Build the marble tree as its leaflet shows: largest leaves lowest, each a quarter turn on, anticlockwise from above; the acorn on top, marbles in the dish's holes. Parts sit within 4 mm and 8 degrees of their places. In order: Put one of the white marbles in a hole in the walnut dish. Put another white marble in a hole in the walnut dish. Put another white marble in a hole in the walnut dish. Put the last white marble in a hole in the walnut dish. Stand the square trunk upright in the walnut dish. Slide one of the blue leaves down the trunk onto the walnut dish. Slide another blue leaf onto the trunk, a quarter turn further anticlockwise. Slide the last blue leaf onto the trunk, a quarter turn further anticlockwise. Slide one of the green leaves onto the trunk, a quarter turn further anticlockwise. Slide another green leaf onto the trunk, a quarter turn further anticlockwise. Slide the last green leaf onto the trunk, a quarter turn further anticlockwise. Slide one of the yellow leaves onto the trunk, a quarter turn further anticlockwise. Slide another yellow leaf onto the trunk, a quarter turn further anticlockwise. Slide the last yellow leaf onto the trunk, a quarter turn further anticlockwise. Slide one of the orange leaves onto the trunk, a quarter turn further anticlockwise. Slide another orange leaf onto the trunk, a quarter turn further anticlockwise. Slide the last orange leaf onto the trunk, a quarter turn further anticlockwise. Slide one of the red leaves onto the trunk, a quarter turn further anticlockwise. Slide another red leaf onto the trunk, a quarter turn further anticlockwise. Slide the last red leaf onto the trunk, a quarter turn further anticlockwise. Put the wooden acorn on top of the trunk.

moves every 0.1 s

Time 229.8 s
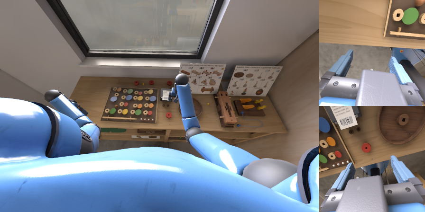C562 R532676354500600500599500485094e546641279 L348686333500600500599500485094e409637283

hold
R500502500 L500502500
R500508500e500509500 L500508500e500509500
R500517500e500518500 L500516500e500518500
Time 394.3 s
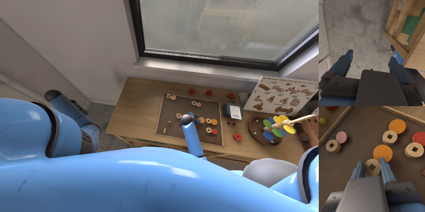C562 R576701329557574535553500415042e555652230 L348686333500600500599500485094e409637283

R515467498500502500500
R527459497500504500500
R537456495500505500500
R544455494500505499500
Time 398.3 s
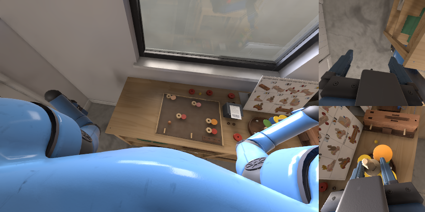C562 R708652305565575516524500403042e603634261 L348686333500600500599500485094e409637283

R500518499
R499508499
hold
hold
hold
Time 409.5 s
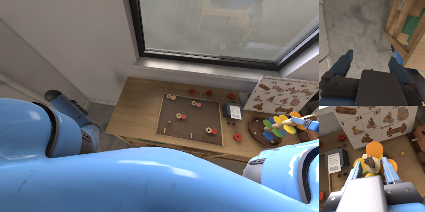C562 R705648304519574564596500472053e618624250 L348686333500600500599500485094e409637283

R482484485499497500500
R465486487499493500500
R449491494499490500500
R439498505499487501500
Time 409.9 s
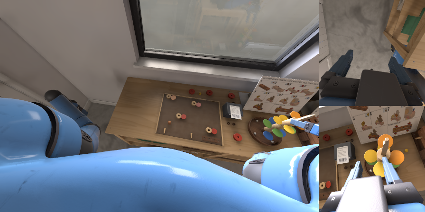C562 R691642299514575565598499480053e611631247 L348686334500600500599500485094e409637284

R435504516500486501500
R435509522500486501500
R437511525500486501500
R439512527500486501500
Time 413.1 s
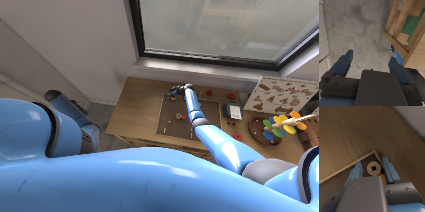C562 R519698388443574535553500585053e553634290 L348686333500600500599500485094e409637283

hold
R500508500
R500516500
R500518500
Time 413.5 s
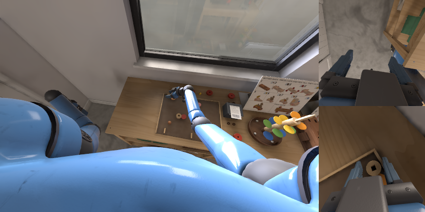C562 R519702388443574535553500585053e553633291 L348686333500600500599500485094e409637283

R500516500
R500510500
hold
R500500499
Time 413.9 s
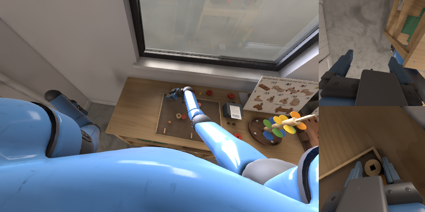C562 R519706388443574535553500585053e553632293 L348686333500600500599500485094e409637283

hold
R500500500500500500460
R500500500500500500460
R500500500500500500460
hold
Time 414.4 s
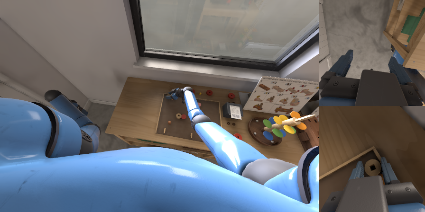C562 R519706388443574535553500585043e553632293 L348686333500600500599500485094e409637283

R500500499500500500490
R500500500500500500490
R500499500500500500490
R500493500
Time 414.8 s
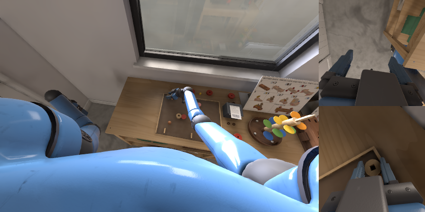C562 R519706388443574535553500585042e553632293 L348686333500600500599500485094e409637283

R500486500
R503479500500502500500
R509474500500504500500
R522469497500511500500
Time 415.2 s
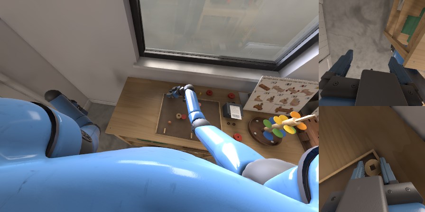C562 R521697388444574537555500583042e554636288 L348686333500600500599500485094e409637283

R536466494500518500500
R548468490500524500500
R555471487500527500500
R559474484500529500500
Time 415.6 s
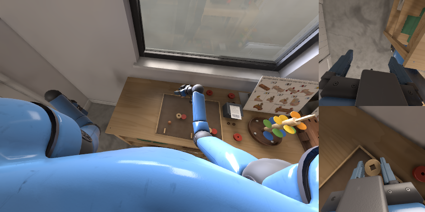C562 R540683384460575553580500560042e557644273 L348686333500600500599500485094e409637283

R560476482500530500500
R560478480500530500500
R560479479500531500500
R560479477500531500500
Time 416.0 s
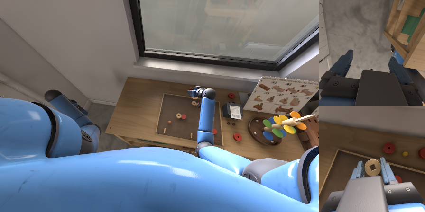C562 R567673375487574566598500519042e559649260 L348686333500600500599500485094e409637283

R560479476500530500500
R560480475500530499500
R560480474500531499500
R559480473500531500500
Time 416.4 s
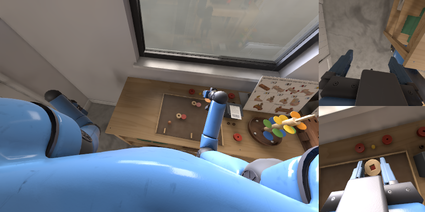C562 R593664363518574565596500473042e560650254 L348686333500600500599500485094e409637283

R559479472500531500500
R559479471499531499500
R559479470499530499500
R558478469500530500500
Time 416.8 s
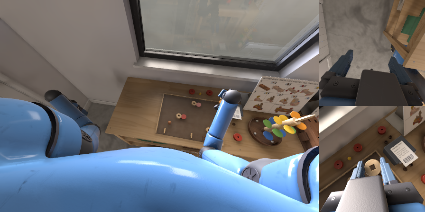C562 R618654350545574550574500433042e563649257 L348686333500600500599500485094e409637283

R557479468500531500500
R557479468499531499500
R556478467499531500500
R555478467499531500500
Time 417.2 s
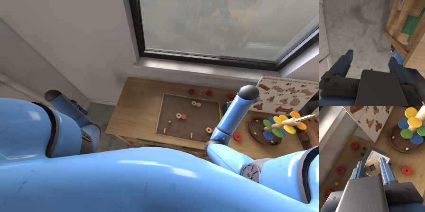C562 R643645336562574525537501407042e571646264 L348686333500600500599500485094e409637283

R555478466499530500500
R555478466499530500500
R554478466500530499500
R552478466500530499500
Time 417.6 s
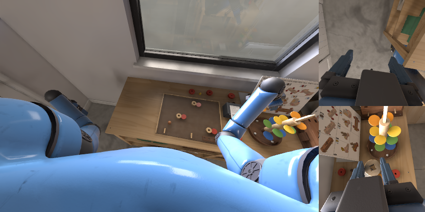C562 R666636321567574495492501400042e585638273 L348686333500600500599500485094e409637283

R552478465499530500500
R551478466499530500500
R550478467500529500500
R545480470500526500500
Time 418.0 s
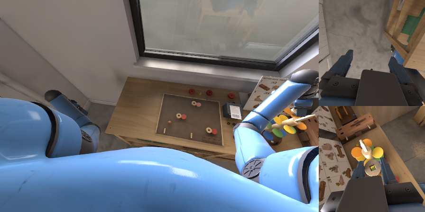C562 R688626306557574465448500414042e603623280 L348686333500600500599500485094e409637283

R538483474500522500500
R526487481500515500500
R516491489500509500500
R507496496500504499500
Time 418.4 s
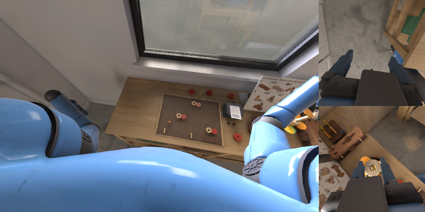C562 R701621297547575452429500430042e615610282 L348686334500600500599500485094e409637283

hold
hold
hold
R505500504
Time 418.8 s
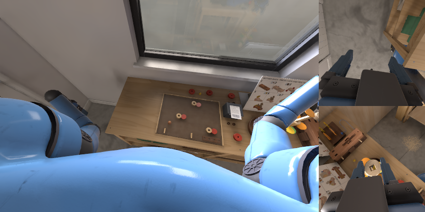C562 R701620297547574452428500431042e615610282 L348686333500600500599500485094e409637283

R509501508
R512505512
R513511514
R508515509
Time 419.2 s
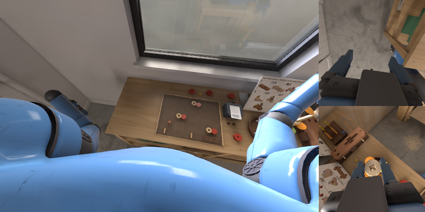C562 R706623302547574451428500431042e618604284 L348686333500600500599500485094e409637283

R503518503
R500522500
R500525499
R500532499
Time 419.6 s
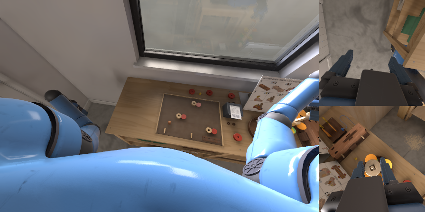C562 R707633302547574452428500431042e617606284 L348686333500600500599500485094e409637283

R500536499
R500529499
R501517500
R500508500
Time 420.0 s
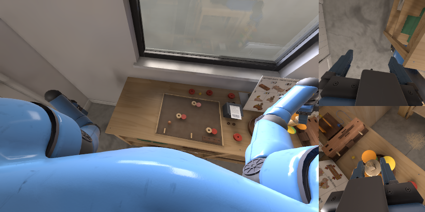C562 R707645302547574452428500430042e616609282 L348686333500600500599500485094e409637283

hold
hold
hold
R500500500500500501511
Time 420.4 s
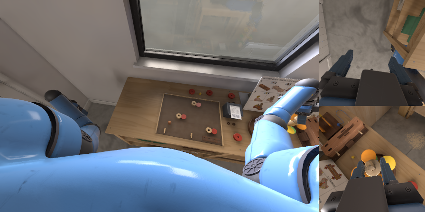C562 R707646302547574452428500430042e616609283 L348686333500600500599500485094e409637283

hold
hold
hold
R499498500
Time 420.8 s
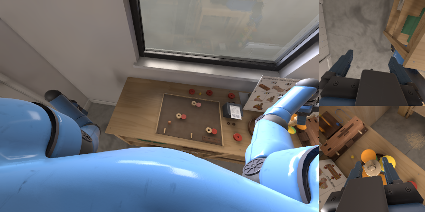C562 R707646302546575452428500430053e616608283 L348686333500600500599500485094e409637283

R497493503
R494488506
R490485509500499500500
R485485512500496500500
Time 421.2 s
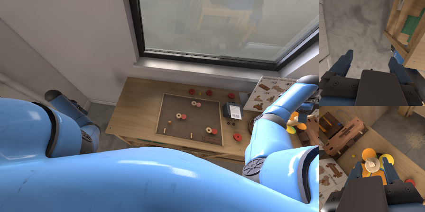C562 R704641305547575452429500430053e615609284 L348686333500600500599500485094e409637283

R473489517500489500500
R460495520500481500500
R450502522500475500500
R446508521500471501500
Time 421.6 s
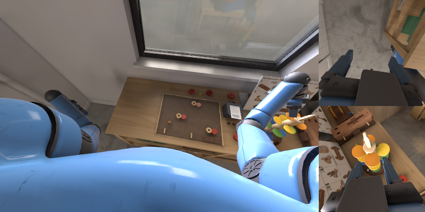C562 R688639313557575467450500414053e601624281 L348686333500600500599500485094e409637283

R445512519500470501500
R445515518500469500500
R445517516500469500500
R444518515499469501500
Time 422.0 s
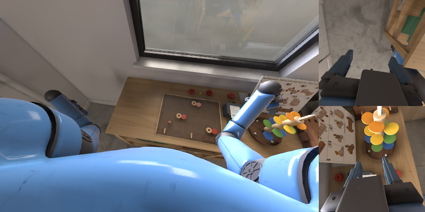C562 R664645321566575496494501400053e582641270 L348686333500600500599500485094e409637283

R444519515499470501500
R443519515500470500500
R442519514500469500500
R442520513500469501500
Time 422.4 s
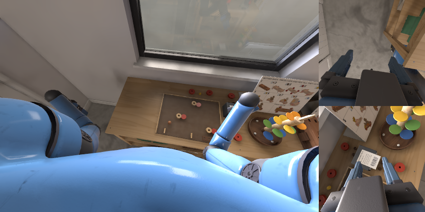C562 R639653328561575525539499408053e566649255 L348686333500600500599500485094e409637283

R442521512500469501500
R441521511501469500500
R440521510501468500500
R439521510500468501500
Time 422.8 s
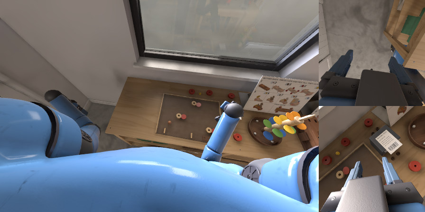C562 R613661333543575550577499436053e555652239 L348686333500600500599500485094e409637283

R438522509500469501500
R438522508500469501500
R438523507501469501500
R438524507501469501500
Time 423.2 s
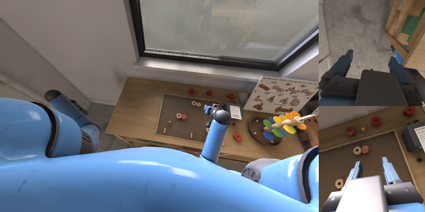C562 R586671336515575564597500477053e551651227 L348686333500600500599500485094e409637283

R438526505501468500500
R438527504501468500500
R438529504500469501500
R439531503500470501500
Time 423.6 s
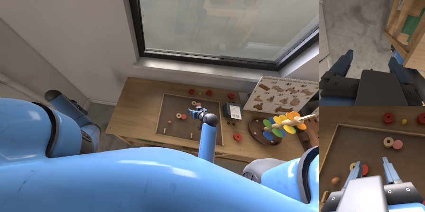C562 R559682339485575564597499524053e551651224 L348686334500600500599500485094e409637283

R447533502501474501500
R458533501500479501500
R474526500500486501500
R487518500500492501500
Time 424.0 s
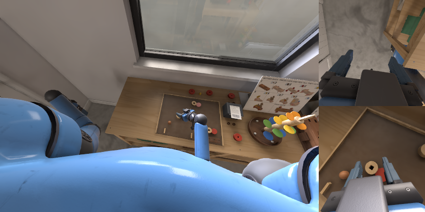C562 R541695339465575557585499553053e553651226 L348686333500600500599500485094e409637283

R495510500
hold
hold
hold
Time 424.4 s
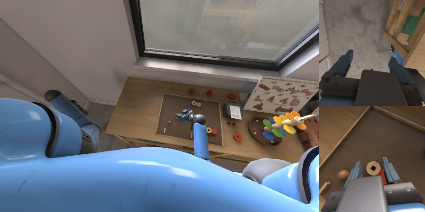C562 R539698339463574556584500555053e553651227 L348686333500600500599500485094e409637283

R500508500
R500516499500499500500
R499519499
R499517500
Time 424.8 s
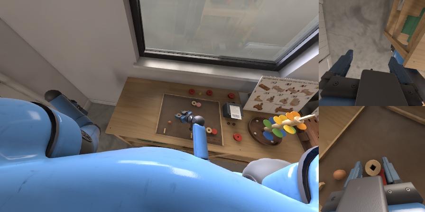C562 R539705339463574555583500556053e553651227 L348686333500600500599500485094e409637283

R500510500
hold
R500500499
hold
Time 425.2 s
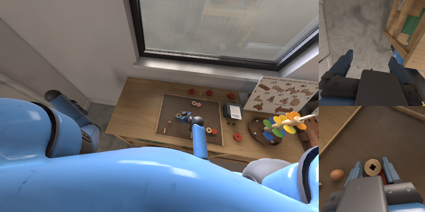C562 R539706339463574555583500556053e553651228 L348686333500600500599500485094e409637283

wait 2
R500500500500500500460
R500500500500500500460
R500500500500500500460
hold
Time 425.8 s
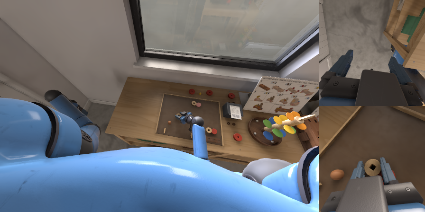C562 R539706339463574555583500556042e553651228 L348686333500600500599500485094e409637283

R500499500500500500490
R500499500500500500490
R500496500500500500490
R500490500
R502483499
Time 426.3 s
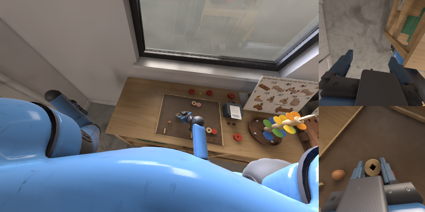C562 R539704339463574556583500556042e553651227 L348686333500600500599500485094e409637283

R505476499500501500500
R514469499500504500500
R527463498500509500500
R540460496500513500500
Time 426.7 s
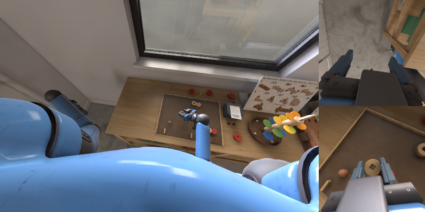C562 R546691338467574558587500550042e552651225 L348686333500600500599500485094e409637283

R548461494500516500500
R554463494500518500500
R556465494500518500500
R558467493500519500500
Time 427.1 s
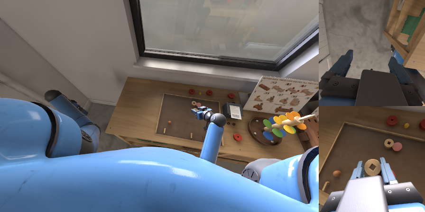C562 R568674336482574565596500526042e550651226 L348686334500600500599500485094e409637283

R559468492500520500500
R559469492500520499500
R559470491500520499500
R560470491500520500500
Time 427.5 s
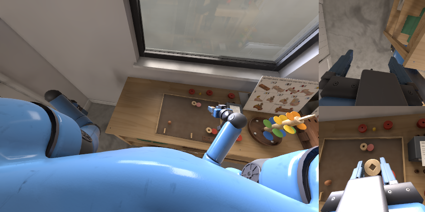C562 R594660331502574567600500497042e552652233 L348686333500600500599500485094e409637283

R561471490500520500500
R561471489499520500500
R561472489499520500500
R562473489500521499500
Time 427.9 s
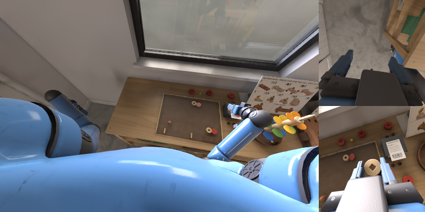C562 R620648327521574563595501468042e562651244 L348686333500600500599500485094e409637283

R561473488500521499500
R561474487500520500500
R562475487500520500500
R563476486499521499500
